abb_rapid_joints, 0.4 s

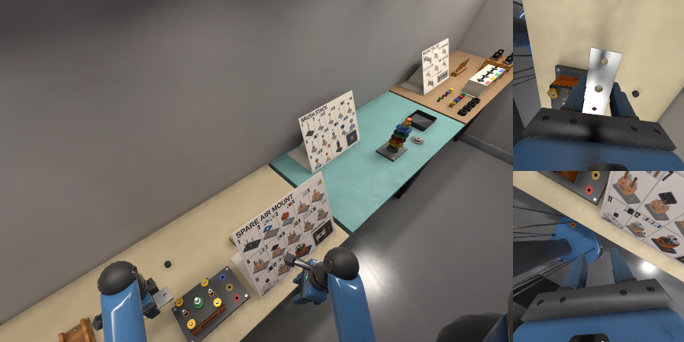R joints 1 -22 131 19 -106 113, 302 -152 1013, 5 30 -95, 95 -31 -5, 44. L joints 15 -16 123 0 -108 -72, 319 280 980, -2 0 -100, 84 55 -1, 44. Torso joints 841. Base. Camera 109 -9 1765, 67 -7 -74, -11 -99 0
T_ROB_R: MoveAbsJ [1.1,-21.9,131.4,18.5,-105.9,113.1], vmax, fine, tool0;
T_ROB_R: g_MoveTo 43.7;
T_ROB_L: MoveAbsJ [14.8,-15.9,122.9,-0.4,-107.8,-71.7], vmax, fine, tool0;
T_ROB_L: g_MoveTo 43.7;
Set_torso [840.6];
Set_base [0.0,0.0,0.0];

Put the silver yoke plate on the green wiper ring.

T_ROB_R: MoveAbsJ [1.1,-21.9,131.4,18.5,-105.9,113.0], vmax, fine, tool0;
T_ROB_L: MoveAbsJ [-5.9,-15.4,126.7,0.4,-111.9,-50.8], vmax, fine, tool0;
T_ROB_L: g_MoveTo 33.7;
